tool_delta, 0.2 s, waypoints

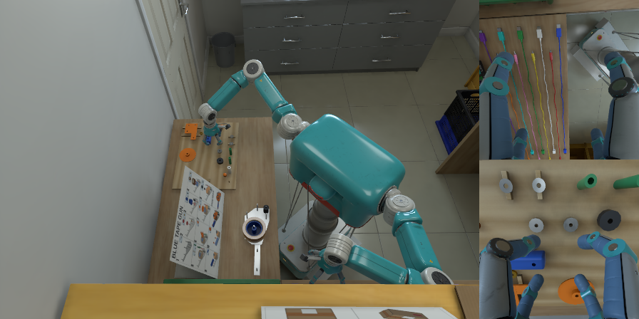R -211 1379 1043, 1 100 0, -74 1 -67, 62, tips 0 -38 123, 37 0 123, 0 37 123, -38 0 123. L 239 1171 309, 0 100 0, -66 0 75, 126, tips 0 73 123, 73 0 123, 0 -73 123, -73 0 123. Camera 1476, -4 83 55, 100 5 0

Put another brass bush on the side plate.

R453483506500499499499t500500500i500500500m500501500r500500500 L500500500500500500500
